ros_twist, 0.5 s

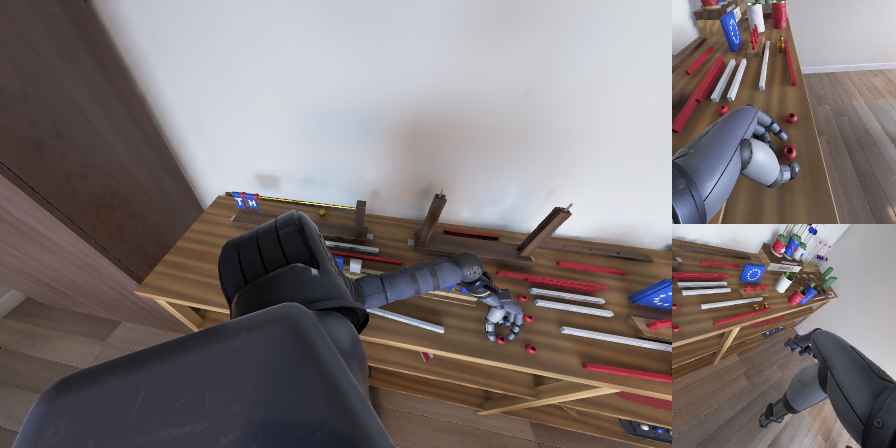R 511 -201 1177, 0 0 -100, 100 0 0, 96, tips 15 -12 123, 21 106 124, 4 106 125, -13 107 122, -28 104 102. L 552 114 865, -15 -53 -84, -96 26 0, 21, tips 15 -22 124, 15 -73 126, 7 -43 74, -9 -40 66, -21 -39 60. Base. Head 70 46. Camera 78 76 1487, 24 65 -72, 94 -34 0

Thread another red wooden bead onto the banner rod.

right_twist: {linear: {x: 0.000, y: 0.000, z: 0.000}, angular: {x: 0.00, y: 0.00, z: 0.00}}
right_gripper: {position: 0.096}
right_thumb: {thumb_x: 0.000, thumb_y: 0.000, thumb_z: 0.000}
right_index: {index_x: 0.000, index_y: 0.000, index_z: 0.000}
right_middle: {middle_x: 0.000, middle_y: 0.000, middle_z: 0.000}
right_ring: {ring_x: 0.000, ring_y: 0.000, ring_z: 0.000}
right_little: {little_x: 0.000, little_y: 0.000, little_z: 0.000}
left_twist: {linear: {x: 0.001, y: -0.002, z: -0.017}, angular: {x: 0.00, y: 0.00, z: 0.00}}
left_gripper: {position: 0.020}
left_thumb: {thumb_x: 0.000, thumb_y: -0.005, thumb_z: 0.000}
left_index: {index_x: 0.000, index_y: 0.005, index_z: 0.000}
left_middle: {middle_x: 0.000, middle_y: 0.000, middle_z: 0.000}
left_ring: {ring_x: 0.000, ring_y: 0.000, ring_z: 0.000}
left_little: {little_x: 0.000, little_y: 0.000, little_z: 0.000}
cmd_vel: {linear: {x: 0.000, y: 0.000}, angular: {z: 0.000}}
head: {pan: 0.00, tilt: 0.00}
